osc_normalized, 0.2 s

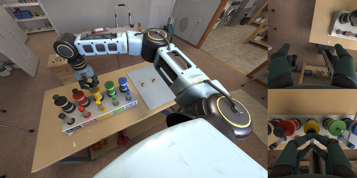R 501 -38 217, 1 -1 -100, -17 -99 1, 0, tips 18 -4 130, 19 6 131, -19 5 130, -19 -5 130. L 440 362 324, 0 0 -100, 0 -100 0, 112, tips 19 66 131, 19 -66 131, -19 -66 131, -19 66 131. Base. Head -35 52. Camera 111 -43 592, 50 -36 -79, -58 -81 0

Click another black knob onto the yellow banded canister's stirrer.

[0.003, 0.001, 0.026, 0.000, -0.014, -0.001, 1.00, 0.000, 0.000, 0.000, 0.000, 0.000, 0.000, 0.000, 0.000, 0.000, 0.000, 0.000, 0.000, -0.002, -0.001, 0.001, 0.000, 0.000, 0.000, -1.00, 0.000, 0.000, 0.000, 0.000, 0.000, 0.000, 0.000, 0.000, 0.000, 0.000, 0.000, 0.000, 0.000, 0.000, 0.000, 0.000, 0.000]
